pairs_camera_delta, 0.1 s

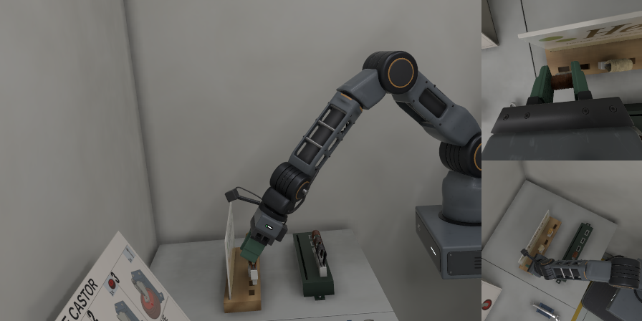R 20 209 1248, -48 85 19, 0 -21 98, 30. Camera 602, -10 -97 -22

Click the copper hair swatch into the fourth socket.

position x=+32 y=-28 z=+18 rotation rx=+0.4 ry=+0.1 rz=-0.7 grip=-30
